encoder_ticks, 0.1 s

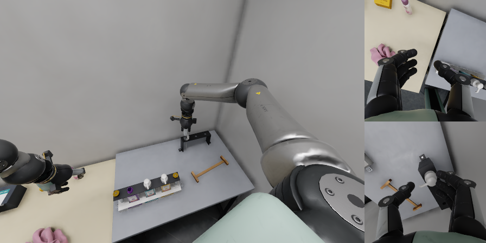R joints 90 42 -111 68 -68 6 153, 631 -375 1030, 6 0 -100, 81 -59 5, 45, tips 0 -32 145, 23 31 146, 0 31 147, -23 30 146. L joints 111 40 -124 111 -57 -12 -111, 580 204 1118, 35 -2 -94, 1 -100 2, 35, tips 0 28 144, 23 -25 147, 0 -25 146, -23 -25 146. Torso joints 926. Base. Camera 129 -45 1660, 64 -39 -66, -52 -86 0
3073,2529,788,2822,1280,2112,3793,45,0,-32,145,23,31,146,0,31,147,-23,30,146,3308,2501,638,3317,1403,1916,786,35,0,28,144,23,-25,147,0,-25,146,-23,-25,146,926,0,0,2048

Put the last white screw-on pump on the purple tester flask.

3068,2466,769,2675,1241,2192,3771,45,0,-33,145,23,30,146,0,31,147,-23,31,146,3310,2502,639,3320,1400,1917,788,35,0,27,144,23,-25,147,0,-25,146,-23,-25,146,925,0,0,2048
